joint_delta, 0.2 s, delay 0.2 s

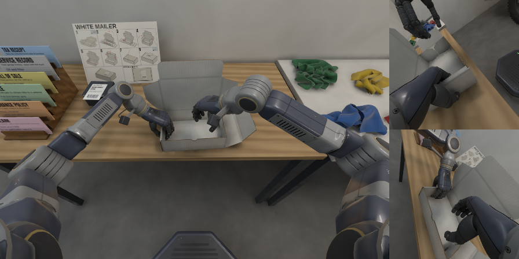R joints 38 70 -77 104 61 -67 17, 494 -36 923, 5 5 -100, 71 71 7, 51, tips 15 14 125, 21 79 126, 4 80 126, -12 81 121, -28 83 109. L joints 34 62 -71 59 95 -82 -70, 527 132 801, -12 -3 -99, -2 100 -3, 5, tips 16 -39 123, 22 -60 125, 4 -60 124, -13 -59 121, -28 -58 109. Torso joints 520. Base. Head 0 52. Camera 110 0 1375, 62 0 -79, 0 -100 0

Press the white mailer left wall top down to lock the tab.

R405496482533349435716499t500501500i500500500m500500500r500500500 L501499500499501500498495t501483494i499518492m500505498r500501499l501502499 B500500500
